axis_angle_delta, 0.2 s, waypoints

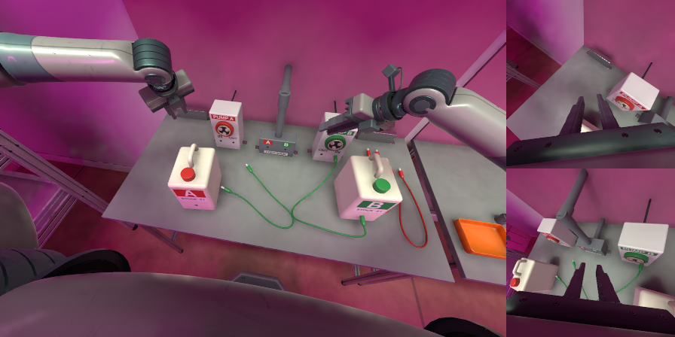R 613 -140 290, 36 49 -79, 20 -87 -45, 27. L 609 352 292, 43 25 -87, 69 -71 14, 31. Base. Camera 127 13 728, 56 10 -82, 17 -99 0

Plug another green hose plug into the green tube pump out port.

right position: 0.2 0.7 0.0; rotation: -0.67 -0.73 0.14 2.2
left position: 0.4 -0.2 -0.1; rotation: -0.12 -0.48 0.87 0.8; gripper: 3.1
base: 0.0 0.0 0.0
